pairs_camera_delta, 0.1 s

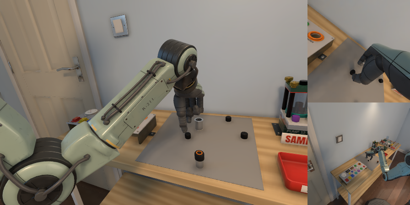R 112 69 561, 11 93 35, 42 -36 83, 24, tips 19 26 149, 20 87 150, 8 52 90, -13 49 80. Camera 333, -12 -93 -35

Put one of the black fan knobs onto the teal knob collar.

position x=+3 y=+15 z=+5 rotation rx=+0.0 ry=+0.2 rz=-0.5 grip=-1 thumb thumb_x=+0 thumb_y=+0 thumb_z=+0 index index_x=+0 index_y=-1 index_z=+0 middle middle_x=-1 middle_y=+0 middle_z=-1 ring ring_x=+0 ring_y=+0 ring_z=+0
